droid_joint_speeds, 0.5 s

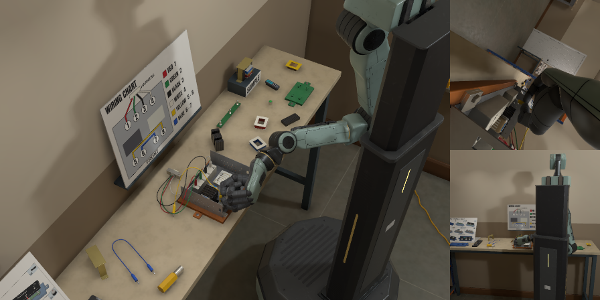R joints -70 -23 123 42 -35 -131, 178 445 65, 56 79 -25, -83 54 -13, 0, tips 22 43 129, 25 66 132, 8 53 81, -14 50 72. Torso joints 660. Base. Camera -658 1197 1472, 50 -47 -73, -68 -74 0

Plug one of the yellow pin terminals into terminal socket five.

[0.00, 0.00, -0.02, 0.02, 0.01, -0.02, 1.00, 0.001, 0.007, -0.002, 0.002, -0.004, -0.004, 0.000, 0.002, -0.008, 0.000, 0.003, -0.007, 0.000, 0.000, 0.000, 0.000]
